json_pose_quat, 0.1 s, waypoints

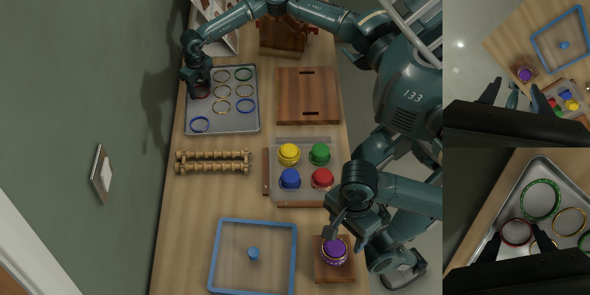R 522 -478 17, -1 2 -100, -90 -43 0, 64. L 450 309 247, -1 0 -100, 25 -97 0, 60. Base. Camera 816 716 1209, -17 -60 -78, -92 37 -8
{"right": {"position": [0.522, -0.478, 0.017], "rotation": [0.005, -0.845, 0.535, 0.007], "gripper": 0.064}, "left": {"position": [0.450, 0.309, 0.247], "rotation": [0.001, -0.992, -0.124, 0.004], "gripper": 0.060}, "base": [0.000, 0.000, 0.000]}

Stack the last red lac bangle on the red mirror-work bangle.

{"right": {"position": [0.518, -0.469, 0.037], "gripper": 0.060}, "left": {"rotation": [-0.001, -0.993, -0.119, 0.005]}}
